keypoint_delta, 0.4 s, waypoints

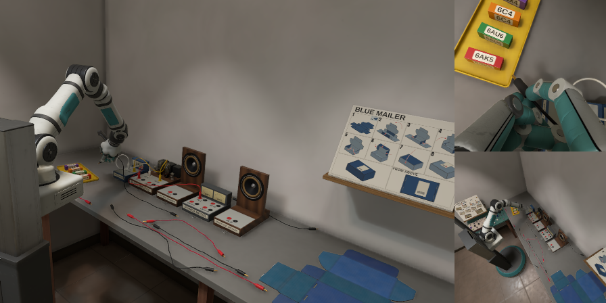R -606 658 1771, -46 77 45, 89 37 27, 22, tips 0 24 109, 6 -4 142, -16 -18 81, -7 6 143, -16 -5 147. Base. Camera 787, 3 30 95, 100 -9 0

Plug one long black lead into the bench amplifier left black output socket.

R568477475528517504520495516t500505491i491506493m503502511r509493493l500500500 B500500500
